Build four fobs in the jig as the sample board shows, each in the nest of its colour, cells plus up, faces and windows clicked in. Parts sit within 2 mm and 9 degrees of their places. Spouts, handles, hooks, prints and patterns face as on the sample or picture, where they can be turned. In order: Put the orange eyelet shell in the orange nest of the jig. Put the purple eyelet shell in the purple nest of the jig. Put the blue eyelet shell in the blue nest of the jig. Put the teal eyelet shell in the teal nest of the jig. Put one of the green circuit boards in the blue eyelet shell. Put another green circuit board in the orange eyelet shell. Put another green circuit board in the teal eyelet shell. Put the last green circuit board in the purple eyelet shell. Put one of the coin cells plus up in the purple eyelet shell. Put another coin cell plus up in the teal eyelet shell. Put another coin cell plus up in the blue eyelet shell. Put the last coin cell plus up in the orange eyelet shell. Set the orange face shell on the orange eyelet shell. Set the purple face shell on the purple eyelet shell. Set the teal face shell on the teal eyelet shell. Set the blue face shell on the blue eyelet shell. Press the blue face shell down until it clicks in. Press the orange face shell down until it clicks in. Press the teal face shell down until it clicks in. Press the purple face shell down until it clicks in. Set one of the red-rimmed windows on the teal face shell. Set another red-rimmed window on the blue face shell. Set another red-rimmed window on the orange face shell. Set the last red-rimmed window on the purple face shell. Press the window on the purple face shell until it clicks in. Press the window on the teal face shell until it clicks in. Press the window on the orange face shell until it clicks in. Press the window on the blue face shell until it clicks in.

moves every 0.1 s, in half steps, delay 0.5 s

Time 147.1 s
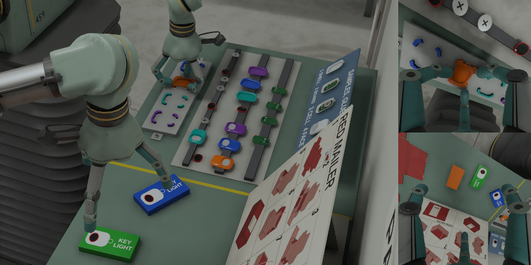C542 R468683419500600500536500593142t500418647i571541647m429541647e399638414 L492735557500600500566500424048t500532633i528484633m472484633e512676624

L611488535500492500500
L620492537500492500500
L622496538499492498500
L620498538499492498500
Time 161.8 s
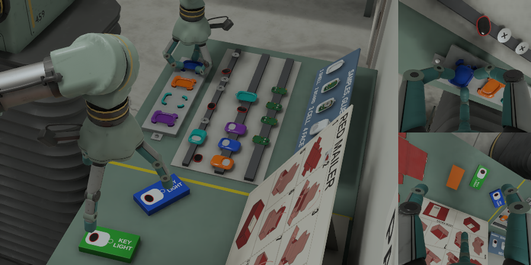C542 R468683419500600500536500593142t500418647i571541647m429541647e399638414 L497737574500600500566500425038t500527633i524486633m477487633e506673644

Lt500499499i499501499m501501499
Lt500501500i501500500m499500500
Lt500502500i502499500m498499500
Lt500504500i503498500m497498500
Lt500505501i503498501m495497501
hold
Lt500502500
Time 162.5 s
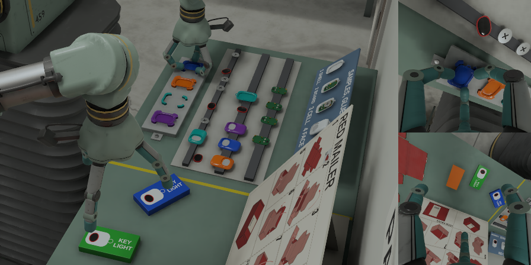C542 R468683419500600500536500593142t500418647i571541647m429541647e399638414 L497737574500600500566500425038t500527633i524486633m477487633e506673644

Lt500501500
L499494502i501500500m499499500
L499490502
L499484502
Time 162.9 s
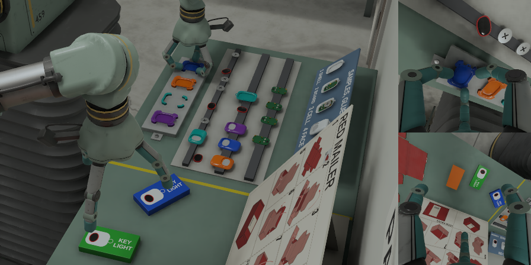C542 R468683419500600500536500593142t500418647i571541647m429541647e399638414 L497737574500600500566500425046t500531633i527484633m474485633e506673644

L500480500500498500500
L512476490500492500500
L527474477500486500500
L553478455500476500500
L578484434500466500500
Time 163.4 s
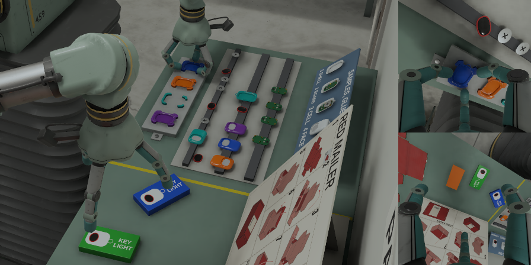C542 R468683419500600500536500593142t500418647i571541647m429541647e399638414 L497736574500600500566500425049t500533633i528484634m472484633e506673644

L598488416500456500500
L608492408499450498500
L608498408499450498500
L600502415499454498500
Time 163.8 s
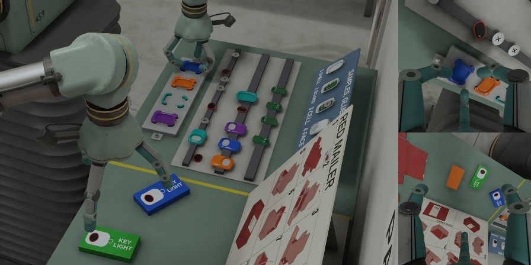C542 R468683419500600500536500593142t500418647i571541647m429541647e399638414 L500732572500600500570500429049t500533633i528484634m472483633e508671641

L578510434499464498500
L556514456499474498500
L529512479
L512506492499494498500
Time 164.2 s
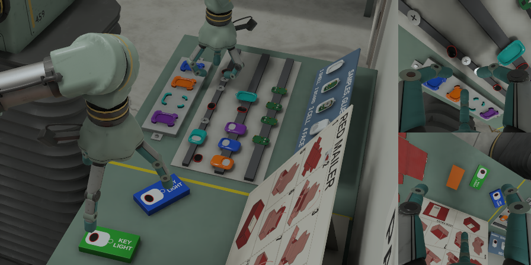C542 R468683419500600500536500593142t500418647i571541647m429541647e399638414 L519731555499600500588501452049t500533633i528484634m472483633e513671625

hold
hold
hold
L499504502500498500500
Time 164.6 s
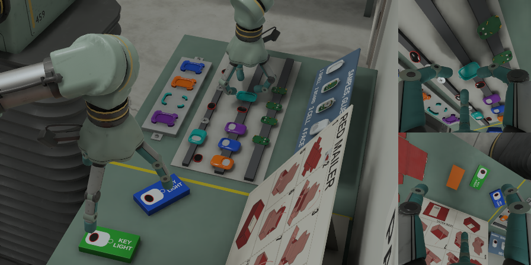C542 R468683419500600500536500593142t500418647i571541647m429541647e399638414 L530733546499600501595501468049t500533633i528484634m472483633e515672614

L499510504
L499516504e496522499
L499516504498498499500e496524499
L499514502
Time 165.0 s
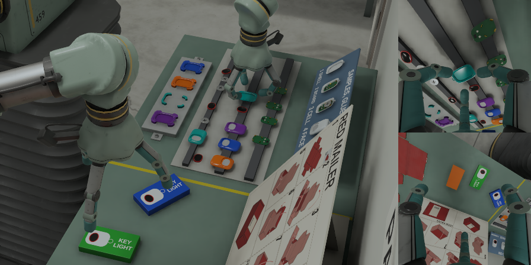C542 R468683419500600500536500593142t500418647i571541647m429541647e399638414 L531733545500600500595500470049t500533633i528484634m472483633e515673614

L499510502
L498504501500500500500
hold
hold
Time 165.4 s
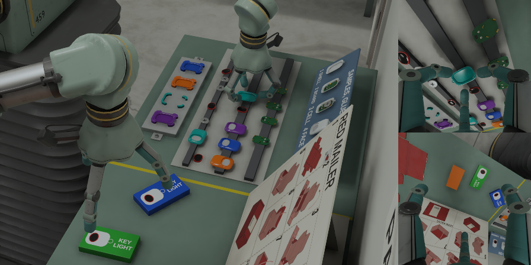C542 R468683419500600500536500593142t500418647i571541647m429541647e399638414 L531736546500600500596500471049t500533633i528484634m472483633e514675614

hold
Lt500496499i497502499m504502499
Lt500495499i496502499m505503499
hold
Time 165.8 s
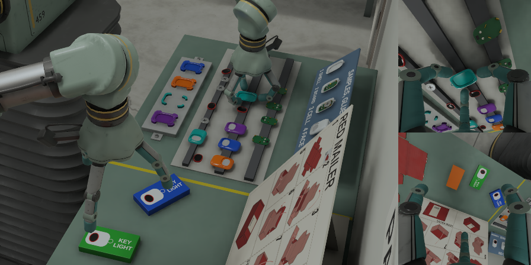C542 R468683419500600500536500593142t500418647i571541647m429541647e399638414 L531737546500600500596500471049t500533633i528484634m472483633e514677614

Li495503500m504503500
Lm504503500
Lt500493500i496502500m504502500
Lt500495501i499500500m500499500
Lt500501500i498500499m501500499
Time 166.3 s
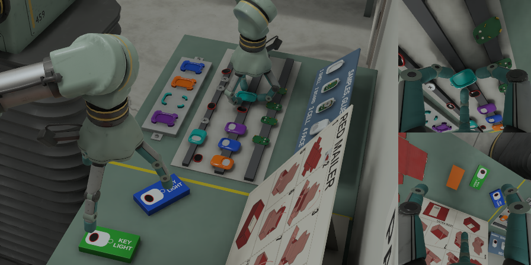C542 R468683419500600500536500593142t500418647i571541647m429541647e399638414 L531737545500600500596500471042t500529632i526485633m475485633e514677614

Lt500500498i495503497m505503497
Lt500499498i494503497m506504497
Li494503497
hold
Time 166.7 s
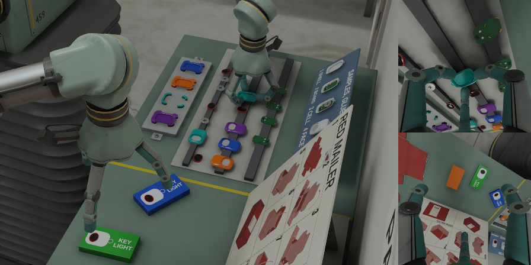C542 R468683419500600500536500593142t500418647i571541647m429541647e399638414 L531737545500600500596500471036t500526633i523487633m477487633e514676614

hold
L499496502
L499492502
L499486502
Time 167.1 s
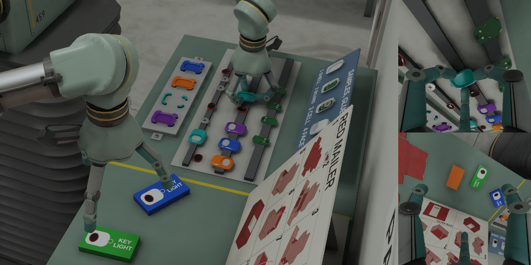C542 R468683419500600500536500593142t500418647i571541647m429541647e399638414 L531737545500600500596500471035t500526632i523488633m477488633e514677614

L499480502
L499476502
L499476502
hold
L501490502
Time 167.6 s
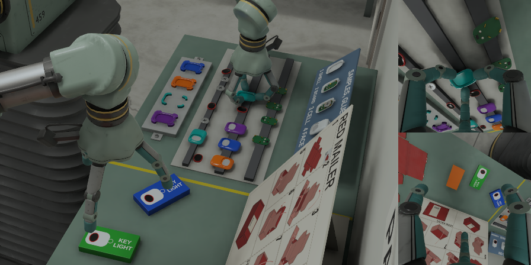C542 R468683419500600500536500593142t500418647i571541647m429541647e399638414 L531737546500600500596500471035t500526632i523488633m477488633e514676614

hold
hold
L499498502
L497498503500502500500
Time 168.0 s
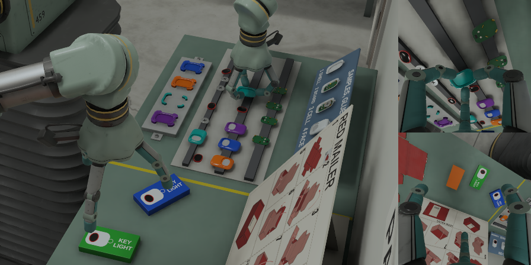C542 R468683419500600500536500593142t500418647i571541647m429541647e399638414 L531733546500600500596500471035t500526632i523488633m477488633e515674614

L492492502500512500500
L486488502500526500500
L473486500500550500500
L460488500500574500500
L451490498500594500500
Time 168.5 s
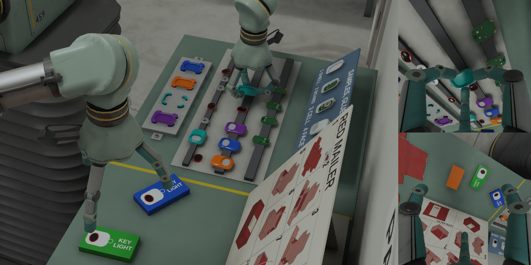C542 R468683419500600500536500593142t500418647i571541647m429541647e399638414 L531733546500600500596500471035t500526632i523488633m477488633e515674614

L447492497500604500500
L445496498500608500500
L443496499500610500500
L443496499501610502500
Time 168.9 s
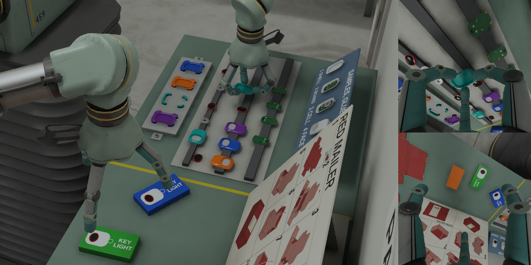C542 R468683419500600500536500593142t500418647i571541647m429541647e399638414 L528731545500600500585500448035t500526632i523488633m477488633e515671615

L443496499501610502500
L445498498501610502500
L445500498498612501500
L443500499498612501500
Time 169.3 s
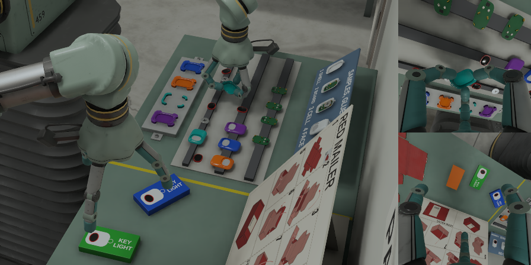C542 R468683419500600500536500593142t500418647i571541647m429541647e399638414 L519731545501600500537500407035t500526632i523488633m477488633e516667615

L443500499500612500500e502484480
L443500499500610500500
L445502498500610500500
L445502498501610502500
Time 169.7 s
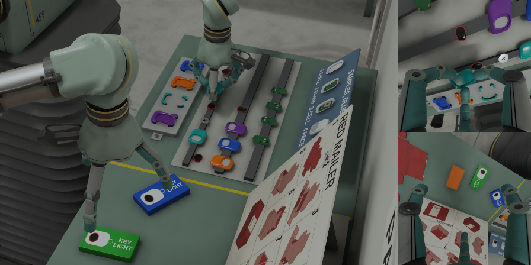C542 R468683419500600500536500593142t500418647i571541647m429541647e399638414 L509731544500600500471500404035t500526632i523488633m477488633e516662613

L445504498501610502500
L445506498501604502500
L451506498500596500500
L460508500500576500500
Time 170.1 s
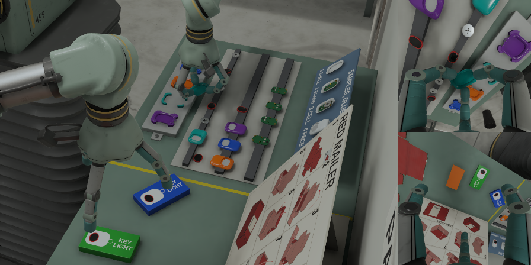C542 R468683419500600500536500593142t500418647i571541647m429541647e399638414 L499731543500600500418500443035t500526632i523488633m477488633e517659610

L473512500500554500500
L484516501500530500500
L492518502
L497516503
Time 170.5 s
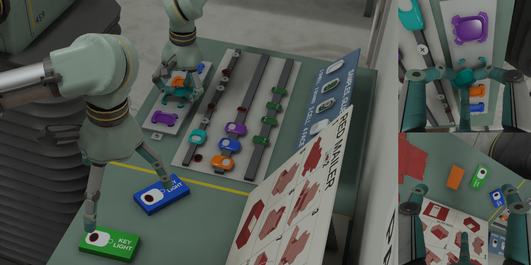C542 R468683419500600500536500593142t500418647i571541647m429541647e399638414 L490732542500600500400500503035t500526632i523488633m477488633e517655605

L501512502
hold
hold
L499498502
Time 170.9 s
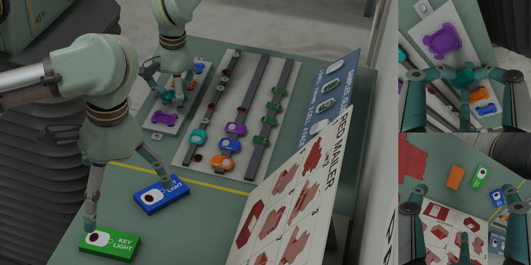C542 R468683419500600500536500593142t500418647i571541647m429541647e399638414 L486735542500600500404500527035t500526632i523488633m477488633e517655602

hold
hold
Lt500499500i497501499m503501499
Lt500499500i499500500m501500500
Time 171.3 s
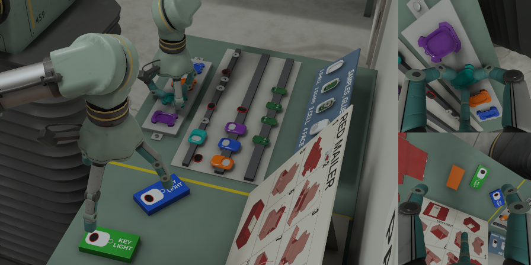C542 R468683419500600500536500593142t500418647i571541647m429541647e399638414 L487737542500600500404500527035t500526632i523488633m477488633e517656601

Lt500502500i501499500m499499500
Lt500503500i503498500m497498500
Lt500505500i504498500m496498500
Lt500504500i504497500m496497500
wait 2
L499496502
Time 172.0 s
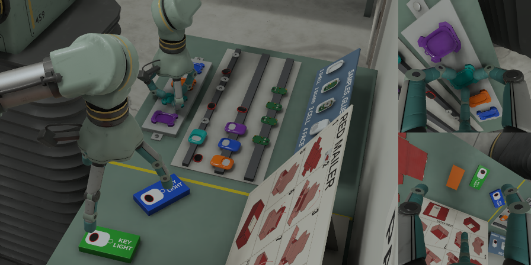C542 R468683419500600500536500593142t500418647i571541647m429541647e399638414 L487737542500600500404500527038t500527632i524488633m476487633e517656601

L499492502
L499486502
L499482502
L505478496
L519476488
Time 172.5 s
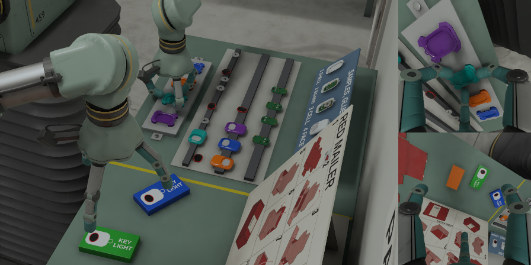C542 R468683419500600500536500593142t500418647i571541647m429541647e399638414 L487737542500600500404500527046t500531632i527485633m472485633e517656601

L545478470500502500500
L573482451500504500500
L599486432500506500500
L618488420500508500500
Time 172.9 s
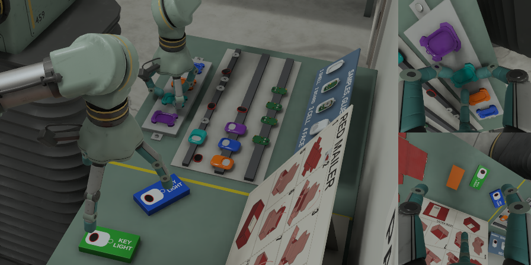C542 R468683419500600500536500593142t500418647i571541647m429541647e399638414 L487735542500600500404500527047t500531632i527485633m472485633e517654602

L626492413498508501500
L628494413498510499500
L625498416498508499500
L618500420499508498500
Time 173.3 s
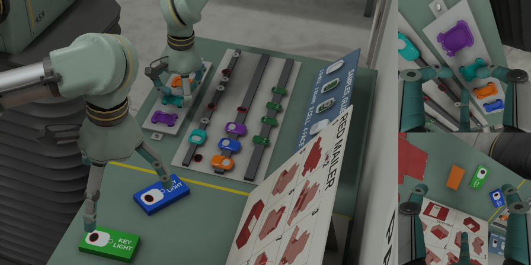C542 R468683419500600500536500593142t500418647i571541647m429541647e399638414 L495732536500600501404500528047t500531632i527485633m472485633e517651598

L600506432499506498500
L575512450499506498500
L546514471
L522508489
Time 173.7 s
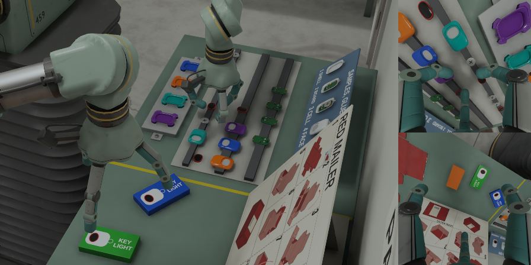C542 R468683419500600500536500593142t500418647i571541647m429541647e399638414 L517731521499600500406499533047t500531632i527485633m472485633e515651586

hold
hold
hold
hold
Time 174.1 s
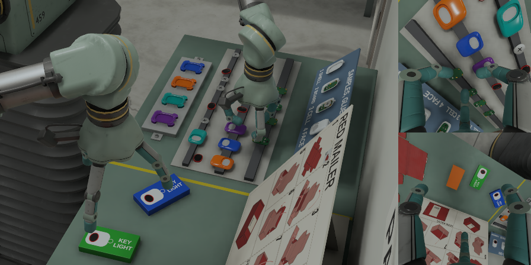C542 R468683419500600500536500593142t500418647i571541647m429541647e399638414 L534732509499600500407499537047t500531632i527485633m472485633e512655573

L497506503499498498500t500496501i496502500m504502500
L497514503
L495520504500496500500t500497500
L497520503t500497499i498501499m502501499
